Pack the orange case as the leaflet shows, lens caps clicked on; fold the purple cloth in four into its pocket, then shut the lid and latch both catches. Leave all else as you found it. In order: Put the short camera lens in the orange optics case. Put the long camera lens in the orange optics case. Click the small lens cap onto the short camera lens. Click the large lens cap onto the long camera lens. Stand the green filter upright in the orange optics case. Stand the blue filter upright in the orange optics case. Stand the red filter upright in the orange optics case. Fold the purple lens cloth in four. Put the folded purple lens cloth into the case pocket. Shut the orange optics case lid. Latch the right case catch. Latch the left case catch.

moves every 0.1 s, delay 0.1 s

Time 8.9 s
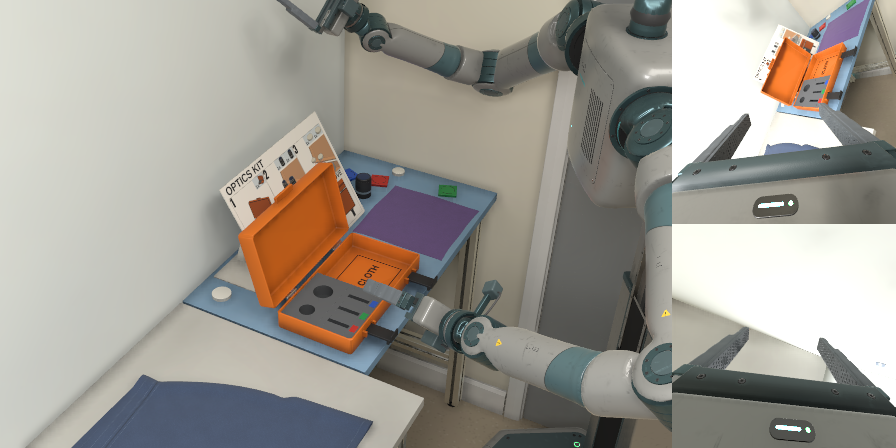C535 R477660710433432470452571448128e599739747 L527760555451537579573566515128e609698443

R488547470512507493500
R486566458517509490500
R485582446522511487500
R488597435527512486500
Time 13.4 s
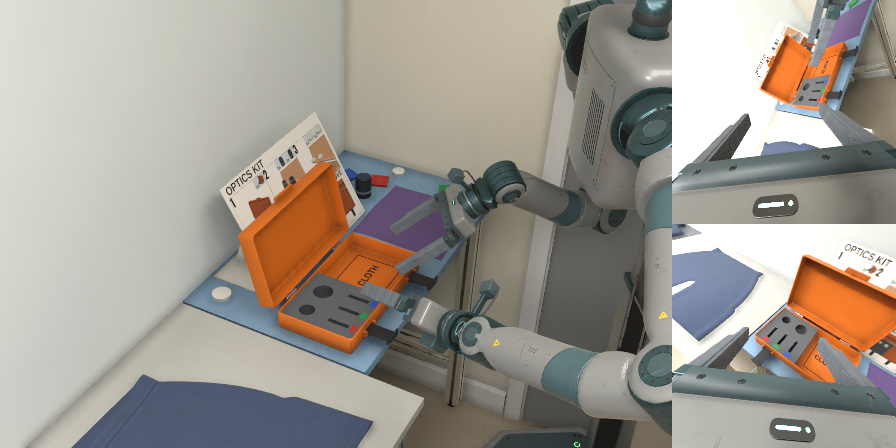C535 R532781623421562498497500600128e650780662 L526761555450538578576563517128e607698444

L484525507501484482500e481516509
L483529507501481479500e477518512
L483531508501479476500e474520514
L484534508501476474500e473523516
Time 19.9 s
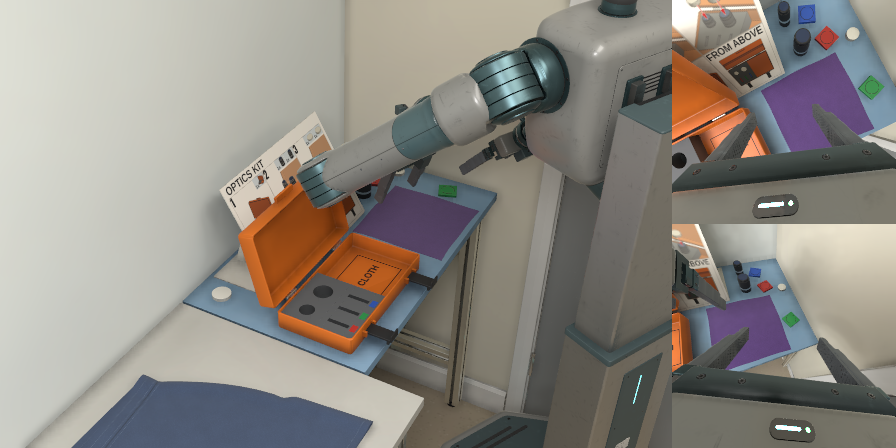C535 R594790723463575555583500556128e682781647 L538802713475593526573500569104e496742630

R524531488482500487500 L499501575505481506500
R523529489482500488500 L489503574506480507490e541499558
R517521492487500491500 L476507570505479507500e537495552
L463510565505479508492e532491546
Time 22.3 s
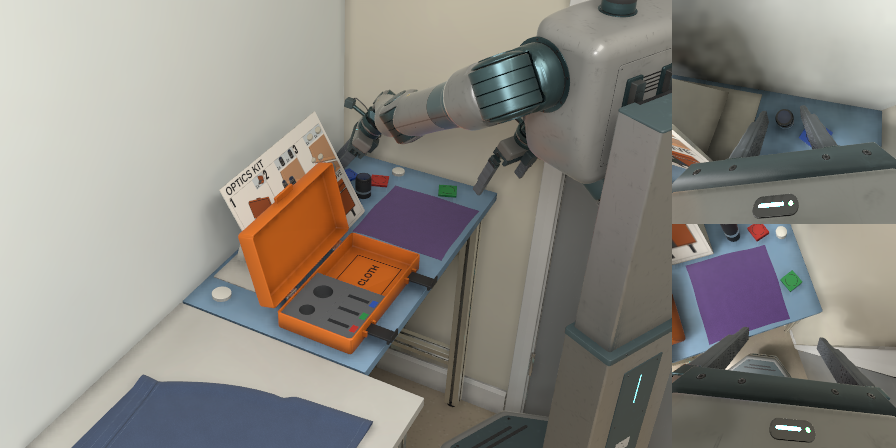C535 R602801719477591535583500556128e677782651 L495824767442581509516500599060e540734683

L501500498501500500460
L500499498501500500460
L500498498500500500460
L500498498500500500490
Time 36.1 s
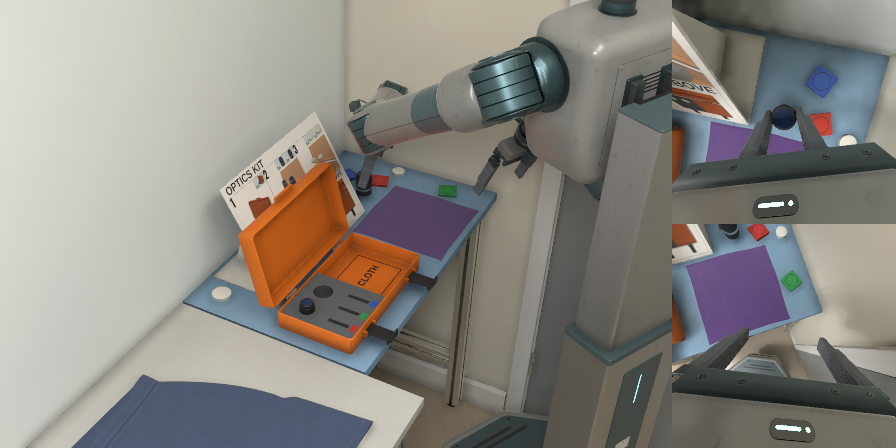C535 R602801719477591535583500556128e677782651 L519822756474597504515500599043e522735672

L550469471500503500500e486503486
L556475462499503500500e490509483
L546482450499503500500e484512475
L529485439499503500500e475512465
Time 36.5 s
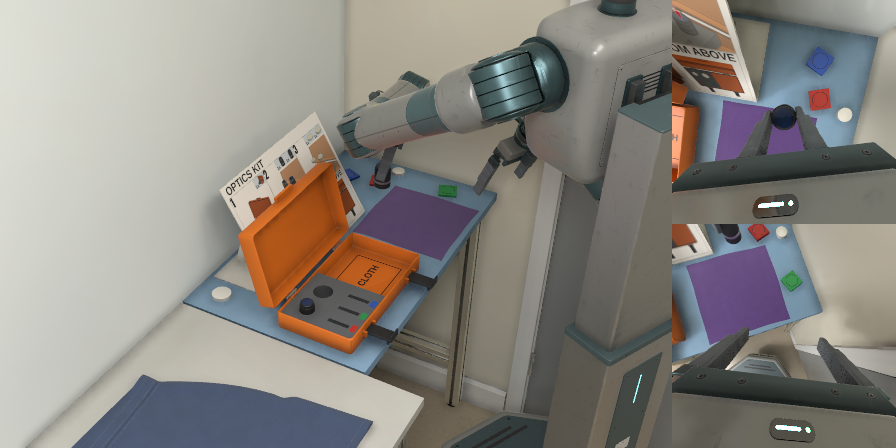C535 R602801719477591535583500556128e677782651 L533813747474596506518499598043e517735667

L508489431e466510454
L491491427499503499500e461506446
L479494426e458502441
L472495427499503500500e458498438
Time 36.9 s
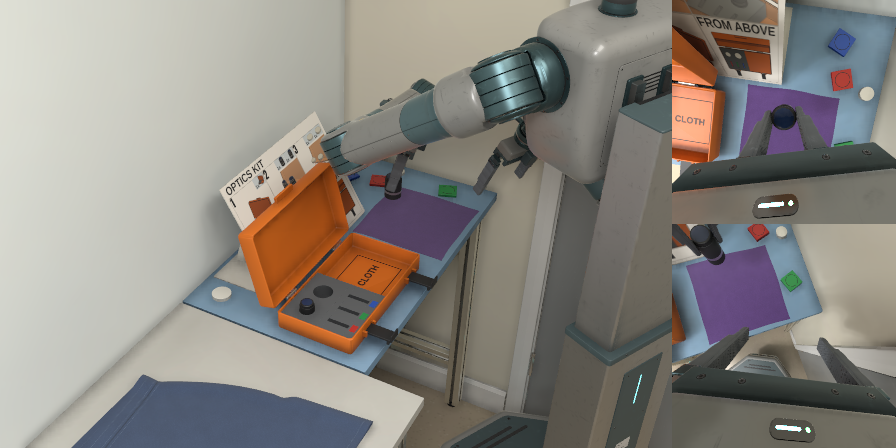C535 R602801719477591535583500556128e677782652 L536809728474596507522499598043e508738655

L468495429e460494437
L467496429499502500500e462491435
L466495430499502500500e464487433
L466496430499502500500e467484432
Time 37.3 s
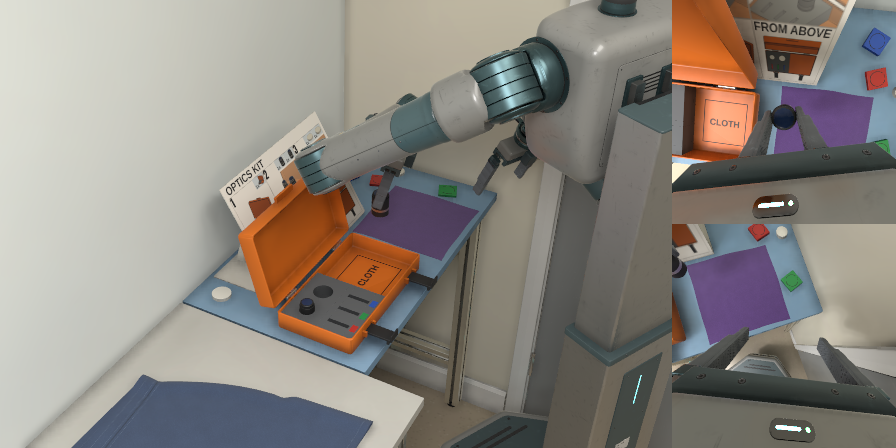C535 R602801719477591535583500556128e677782652 L526808706475596507524499597043e495737635

L466495431499503500500e470481431
L466495431e472477429
L466495431499502500500e476474428
L466495432500502500500e479470427
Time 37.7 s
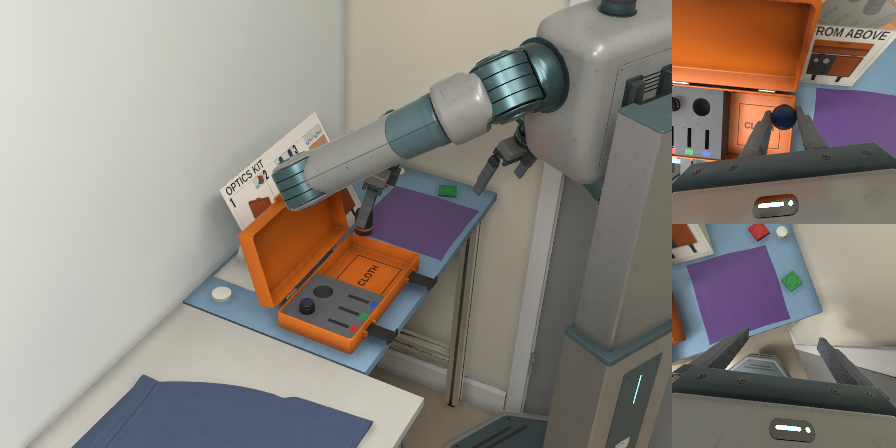C535 R602801719477591535583500556128e677782652 L515807685475597507527499596043e485732614

L466495432500503500500e483466427
L467496432e486463427
L467497432499503500500e490460429
L467500432e495459431
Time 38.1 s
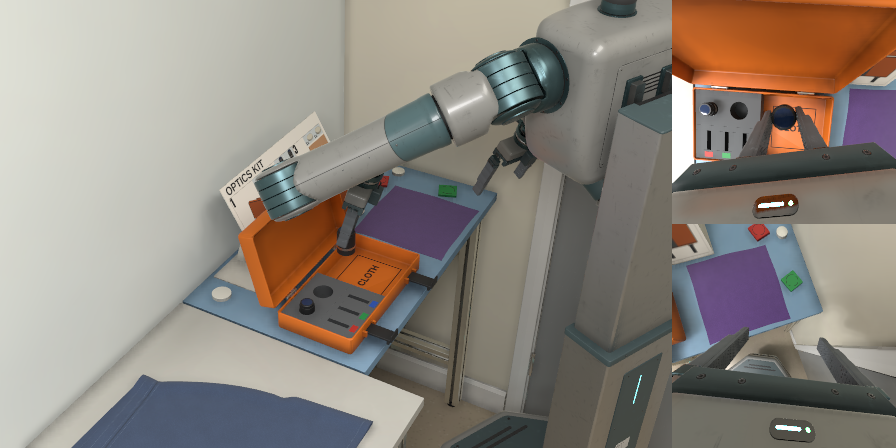C535 R602801719477591535583500556128e677782652 L504806664475597508529499596043e479722591

L469508435499503500500e499461437
L472516441e502467447
L481517458
L489514477500501501500
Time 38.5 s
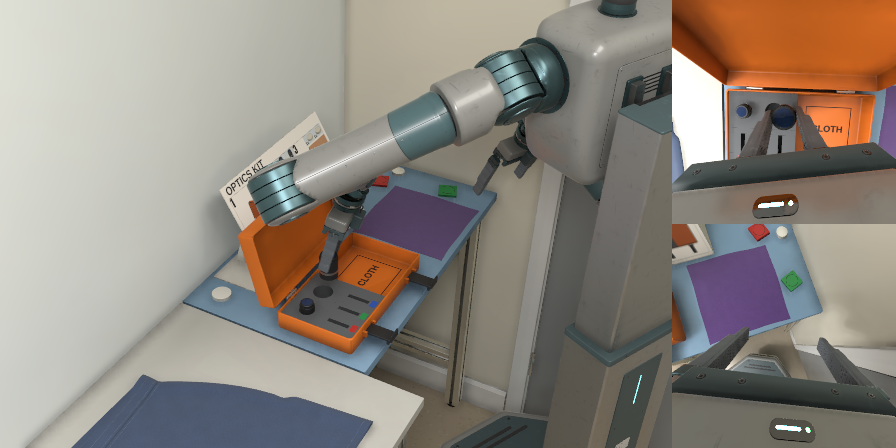C535 R602801719477591535583500556128e677782652 L494810644476597508532500595043e478711570

L497508491
L500504498
hold
hold
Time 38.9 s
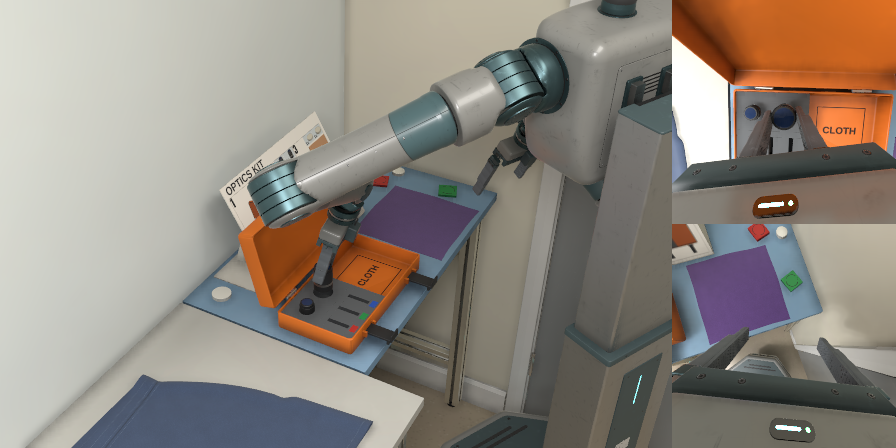C535 R602801719477591535583500556128e677782652 L492813641475597508533500595043e479709566

hold
L501502498
L500506498500501500500
L501509499
L501511500
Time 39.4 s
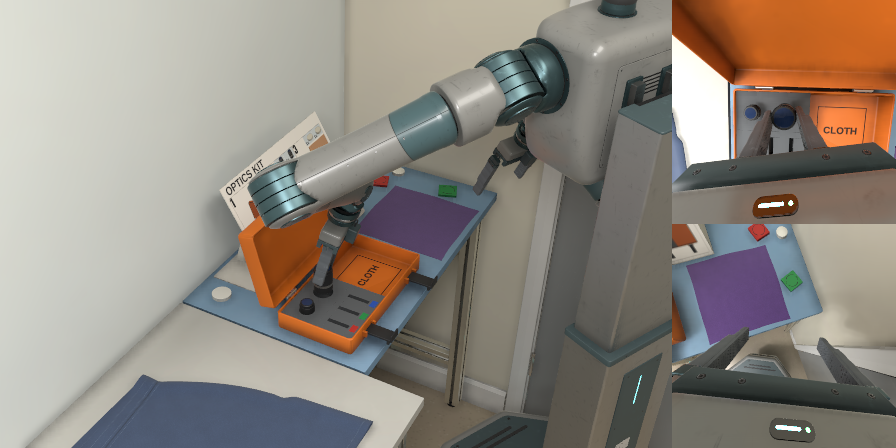C535 R602801719477591535583500556128e677782652 L492814640476597509533500595043e479709566

L501514500
L501516500
L502519500
L502519500500500500519
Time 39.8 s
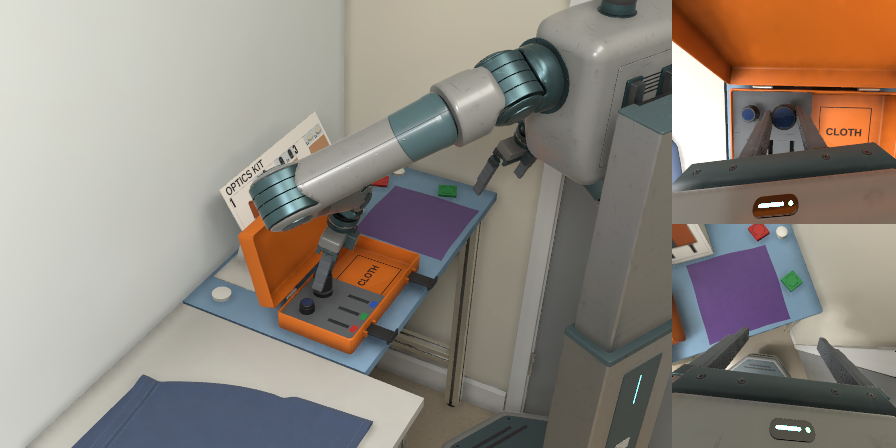C535 R602801719477591535583500556128e677782652 L492818640476597509533500594043e480711567

L502514500
hold
hold
hold
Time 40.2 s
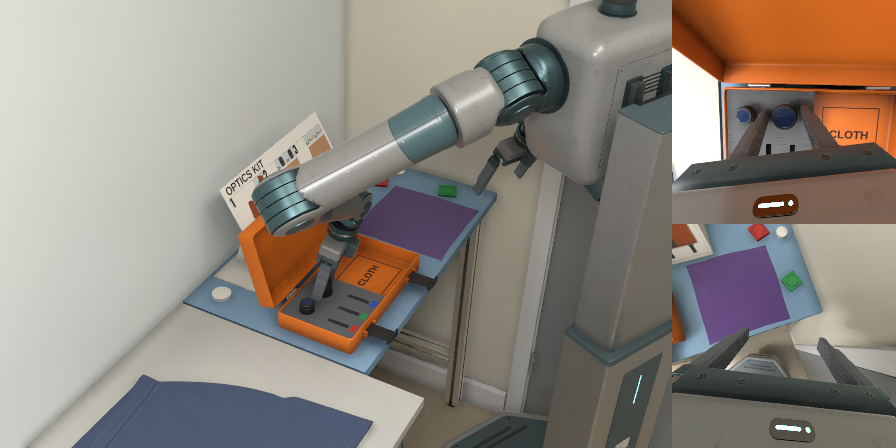C535 R602801719477591535583500556128e677782652 L492823640476597509533500594062e480714568

hold
L501477499
L503457502500501500500
L512450519501506501500
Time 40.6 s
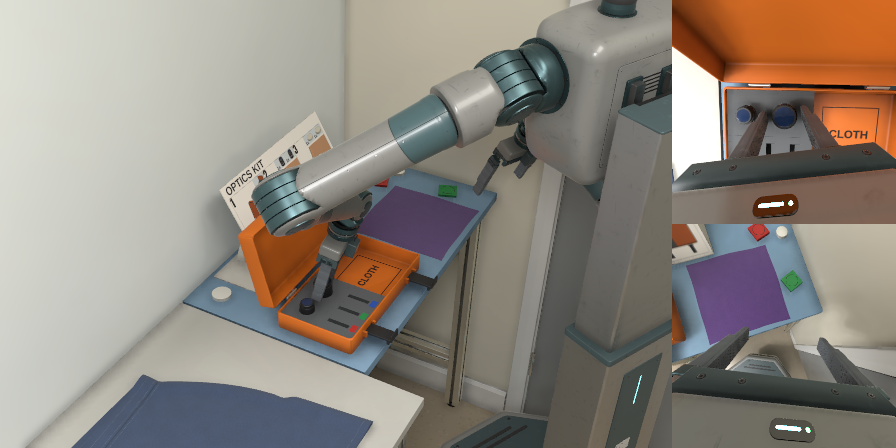C535 R602801719477591535583500556128e677782652 L492821640476597509533500594062e480714568

L523460537501513502500e494501521
L534476554501518503500e496520540
L539486563501520503500e498529552
L541493567502520503500e502534558
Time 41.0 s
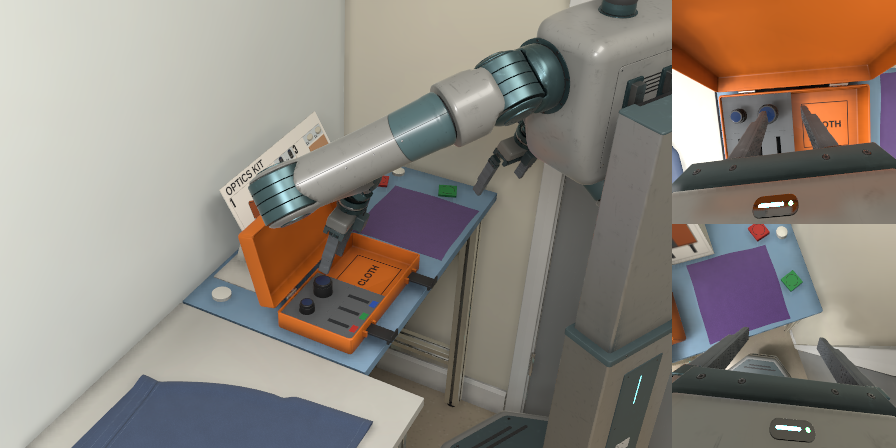C535 R602801719477591535583500556128e677782652 L499809651475596513545500589062e478712571

L542496568502520503500e505534561
L543497567502520503500e507532563
L543497567502520503500e510529564
L543498568503520503500e512525564
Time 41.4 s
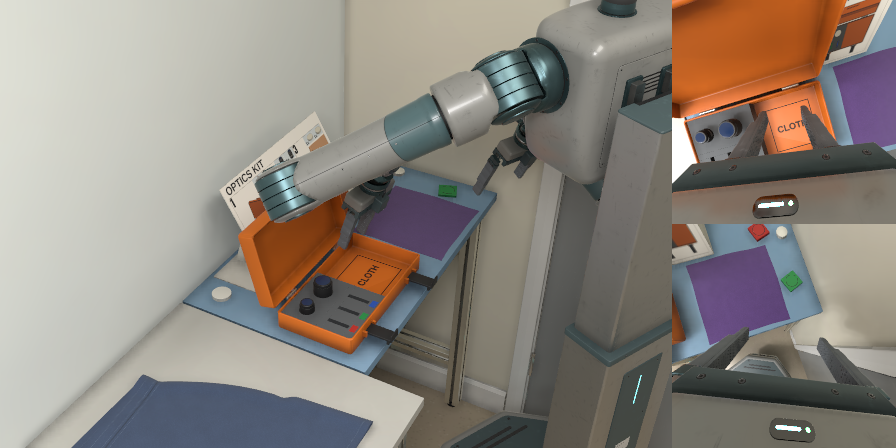C535 R602801719477591535583500556128e677782652 L511808672476595520563500578062e479723590

L542499568503520503500e514522564
L540500570503520502500e516518563
L538501570503520502500e517514562
L535502572503520502500e518510560
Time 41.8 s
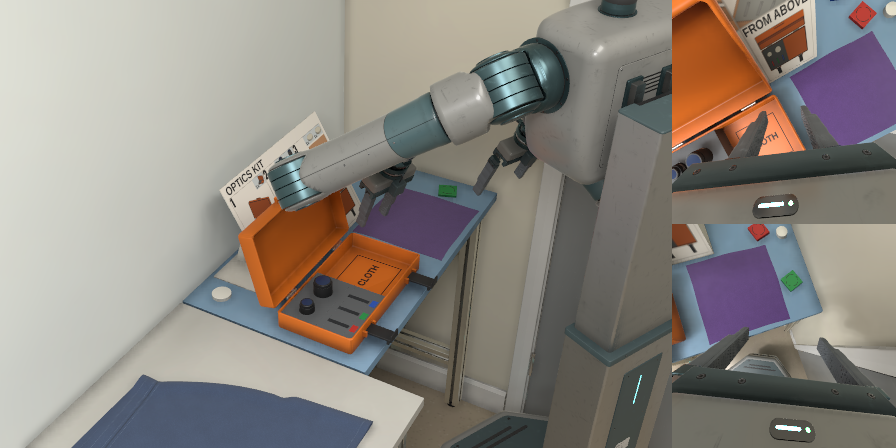C535 R602801719477591535583500556128e677782652 L523809693479594527578500562062e483730609

L532504573503520502500e519507559
L529505574504520502500e520504557
L525507575504520501500
L522509575504520501500
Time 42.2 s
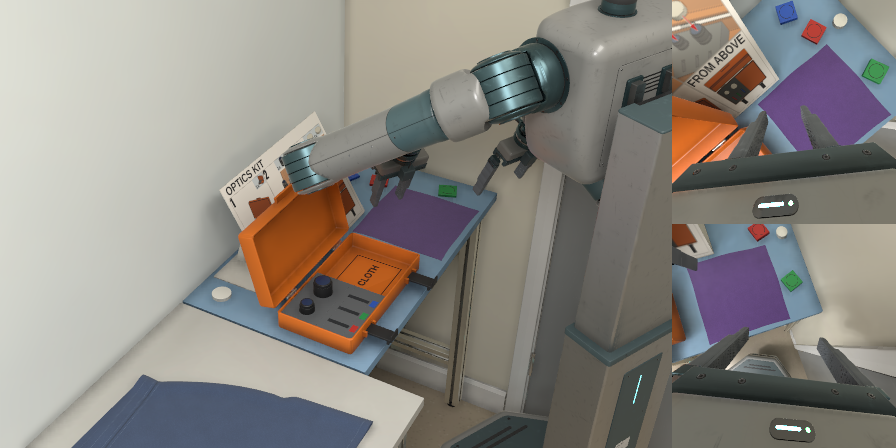C535 R602801719477591535583500556128e677782652 L533810716483593534590500544062e489733628

L518510576504520501500
L516511576504519501500
L514511576504519501500e526494551
L513512576504519500500
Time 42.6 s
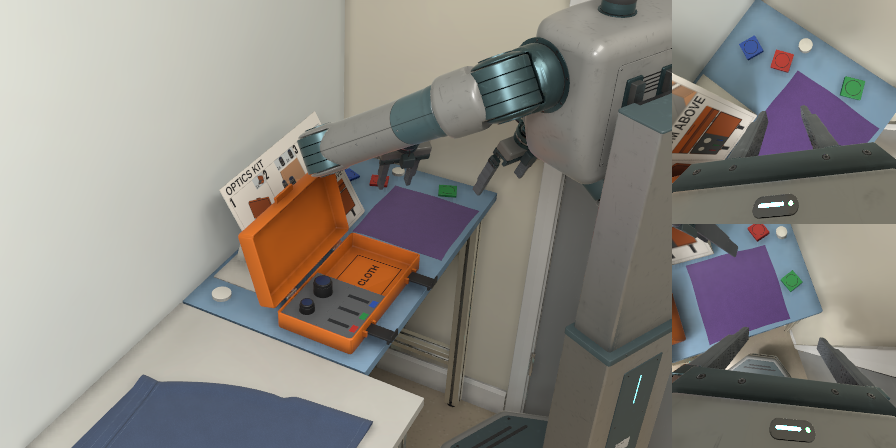C535 R602801719477591535583500556128e677782652 L538814740490591540597500524062e496733644

L512512576504520500500
L512512576504520500500
L512512575504519500500
L512511572504518500500
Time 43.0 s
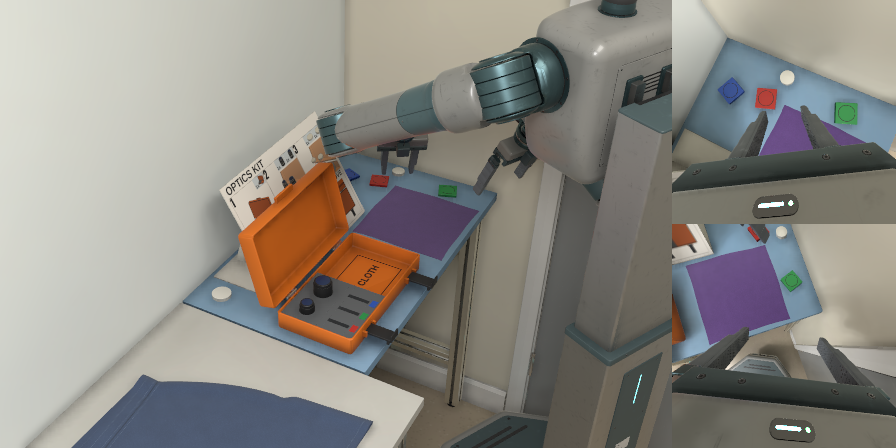C535 R602801719477591535583500556128e677782652 L542818763499590544600500503062e505731660

L511511568504517500500
L509508553504513500500
L505504533503508500500
L502501514
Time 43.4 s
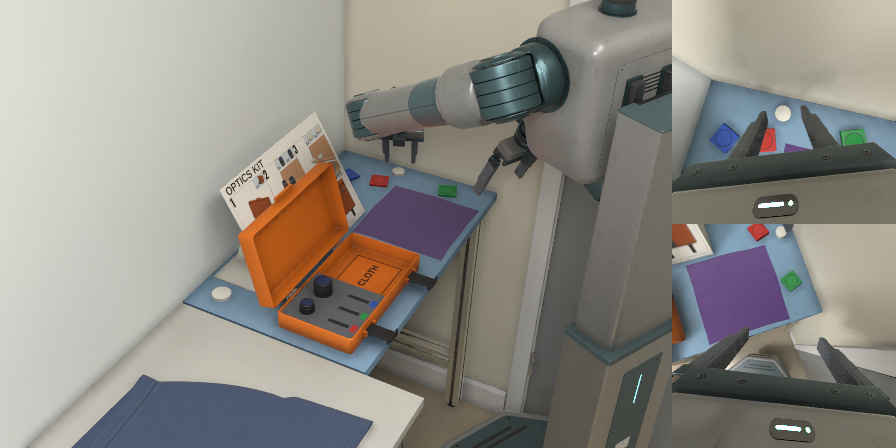C535 R602801719477591535583500556128e677782651 L546822784507589546599499486062e521729675

hold
hold
hold
hold
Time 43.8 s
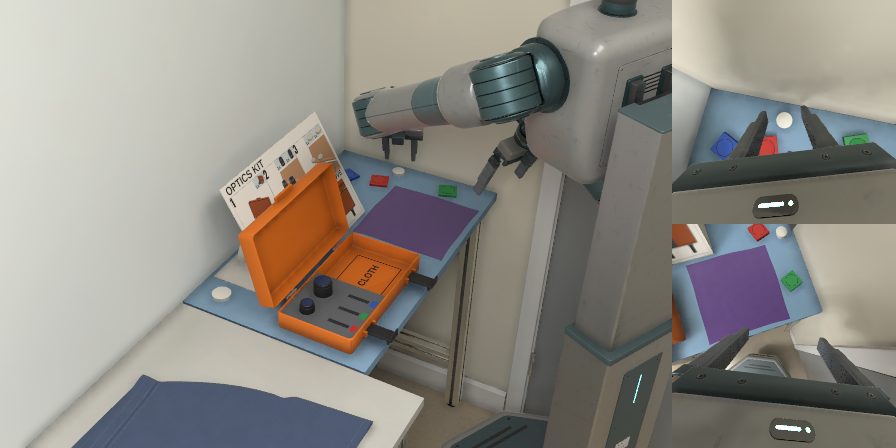C535 R602801719477591535583500556128e677782651 L546822786508588547599500484062e524730677

hold
hold
L501499498
hold
hold
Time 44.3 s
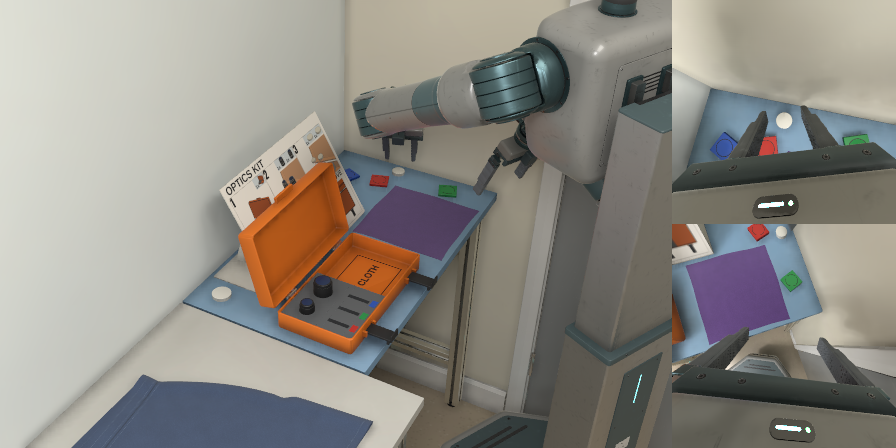C535 R602801719477591535583500556128e677782651 L546822786508588547599500484062e524730677

hold
L499512498500500501500
L498525497
L498532497
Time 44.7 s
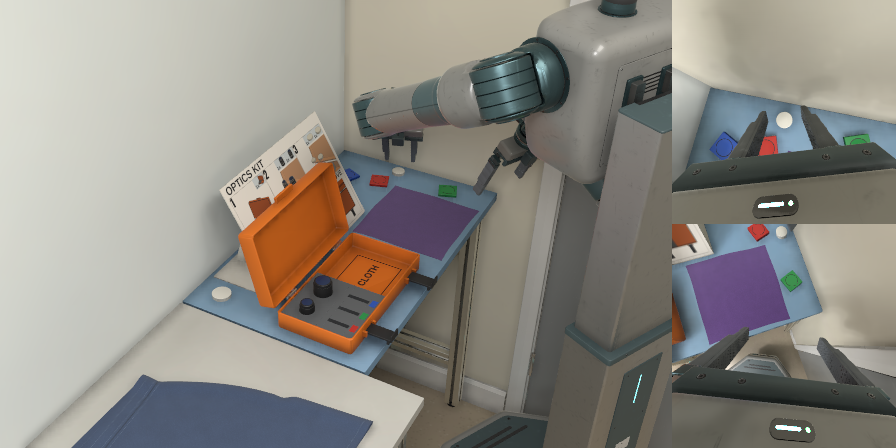C535 R602801719477591535583500556128e677782652 L545824786508588547599500484062e524730677

L498528498
L499518498
hold
hold
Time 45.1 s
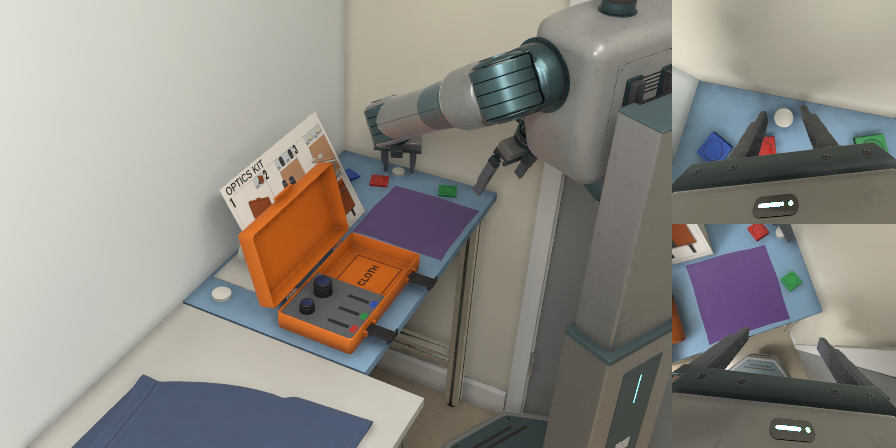C535 R602801719477591535583500556128e677782652 L545833785508588547599500484062e531734678

L500500498500500500460
L500499499499500500460
L501499499500500500460
L501498499500500500490
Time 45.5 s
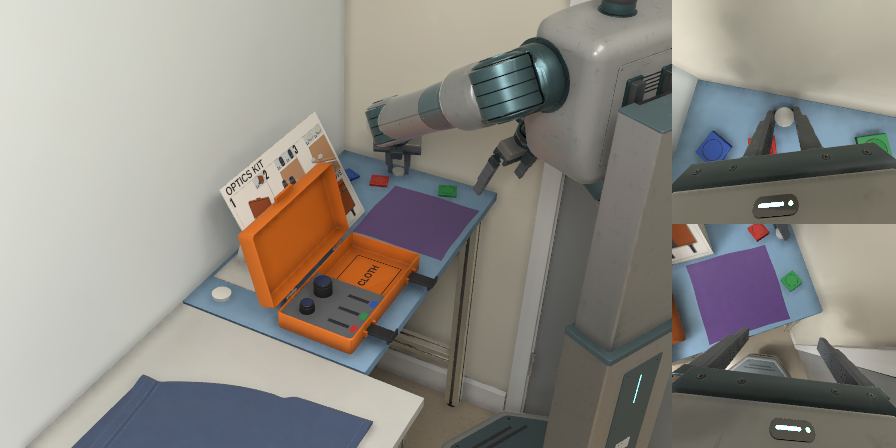C535 R602801719477591535583500556128e677782652 L545833785508588546599500484035e532735678

L501496499500500500490
L500486498500500500490e491491501
L500475496e479486498
L498470482
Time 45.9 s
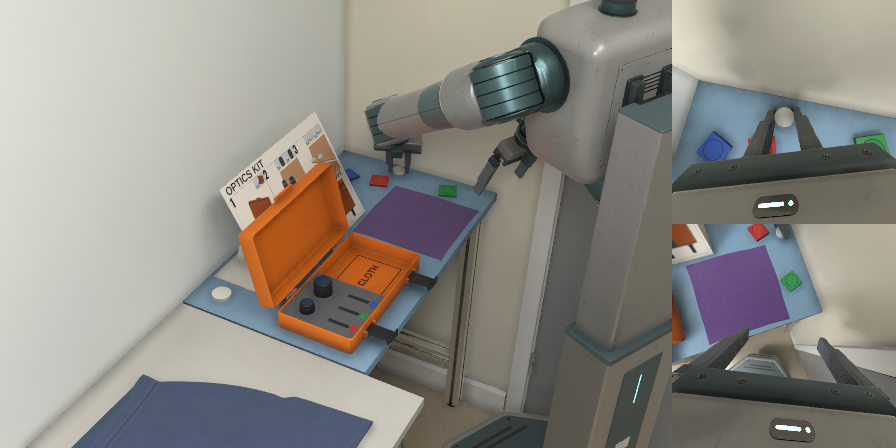C535 R602801719477591535583500556128e677782652 L545832785507588546599500484035e531734678

L496471465500499500500
L494476446500498500500
L493480435500497499500
L492484427500497499500
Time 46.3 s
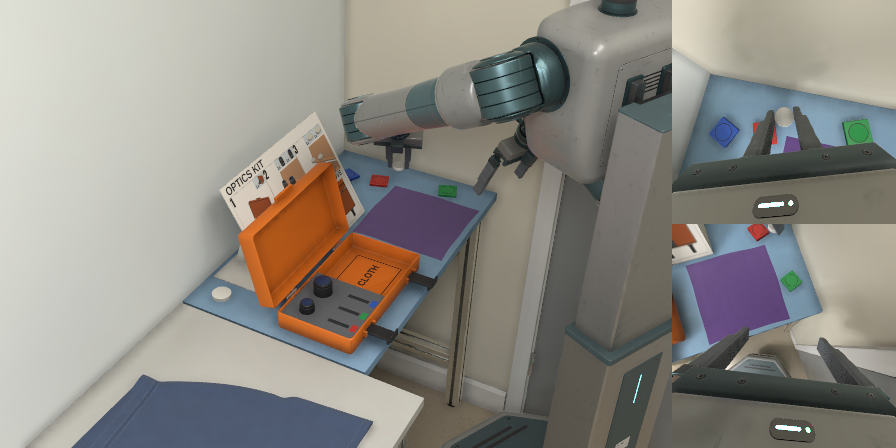C535 R602801719477591535583500556128e677782651 L544823776506588547599501486035e517730672

L492488424500497499500e450500443
L492489423500497499500
L492491423499497500500
L492492422499497500500
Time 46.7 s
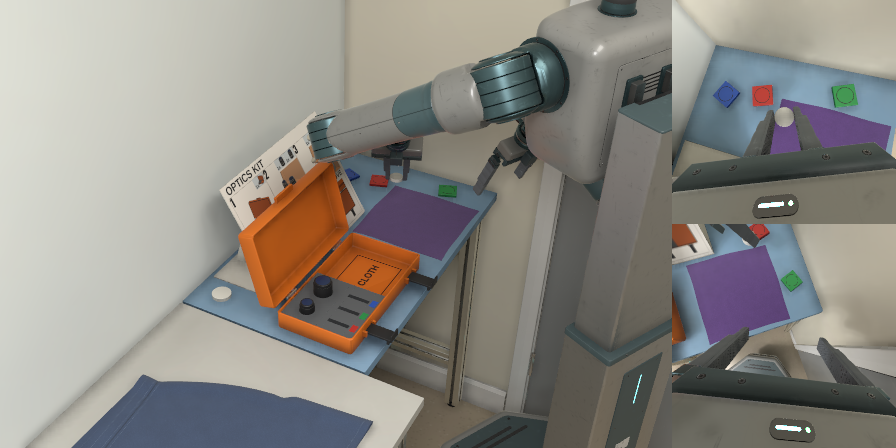C535 R602801719477591535583500556128e677782651 L541819753505588547599501489035e500730654

L491491423499497500500
L489491423
L487491424500497499500e473494437
L484492425500497500500
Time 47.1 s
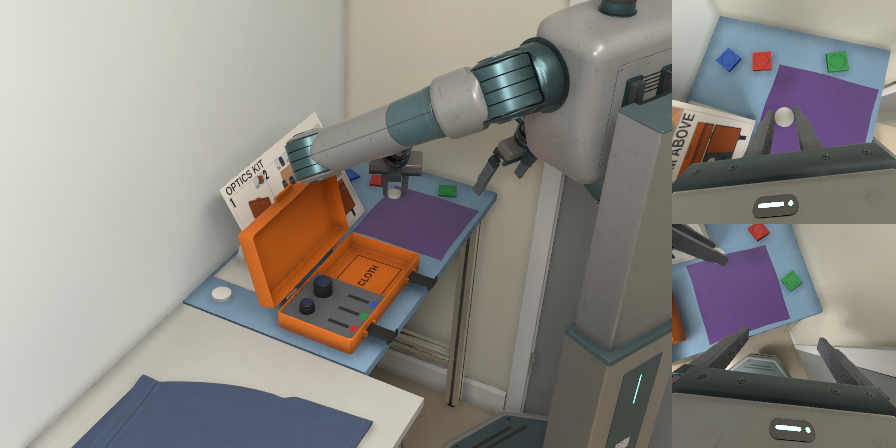C535 R602801719477591535583500556128e677782652 L538817729503588547600501492035e490731634

L481491427500497500500
L477492428500497500500
L473492429500497500500
L470492430499497500500
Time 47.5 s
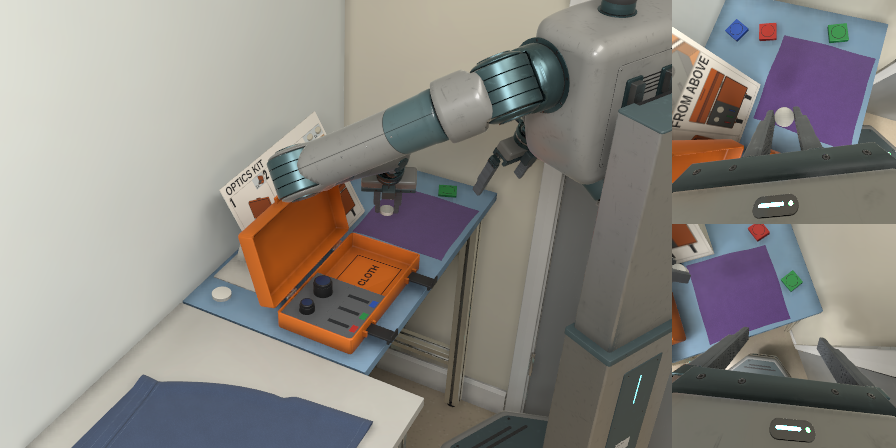C535 R602801719477591535583500556128e677782652 L531814707502588547600500496035e483728614

L467492432500497500500e485470432
L465492433500497500500
L463492434500497500500
L463493434500497500500
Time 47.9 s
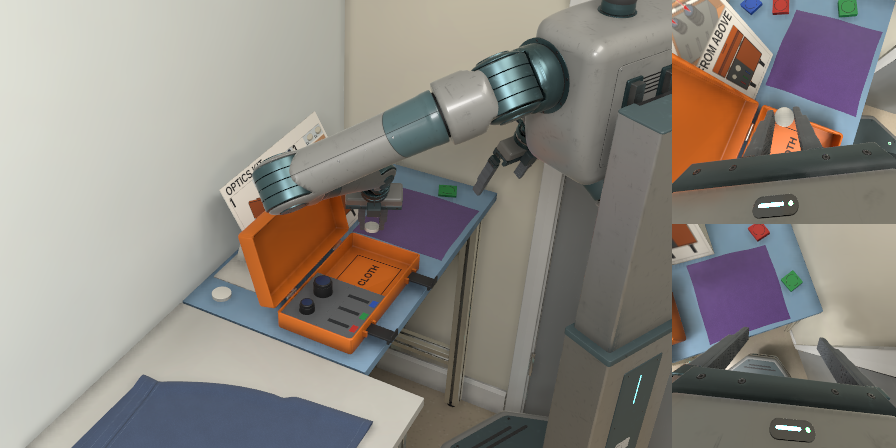C535 R602801719477591535583500556128e677782652 L521812686500588547600500499035e478720592

L462492434500497500500
L461492435500497500500
L462492435500497500500
L461492435500497500500
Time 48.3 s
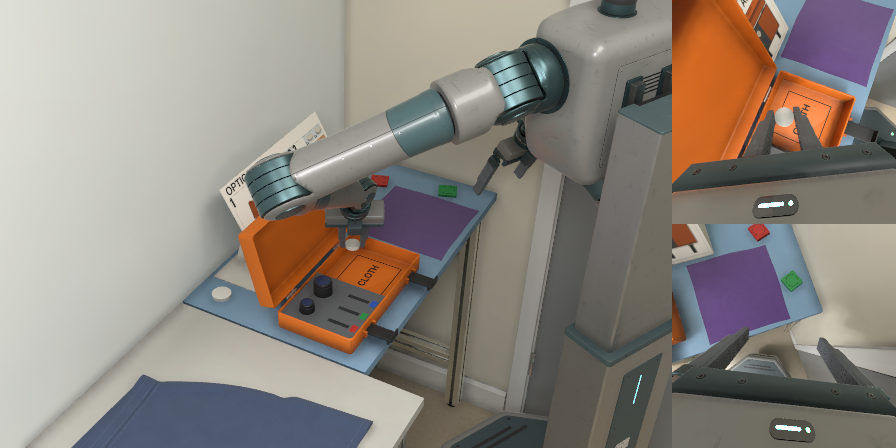C535 R602801719477591535583500556128e677782652 L509810665499588547600500502035e477708571

L462493435499497500500
L461494435499497500500
L461496435500496500500
L462502436500496500500
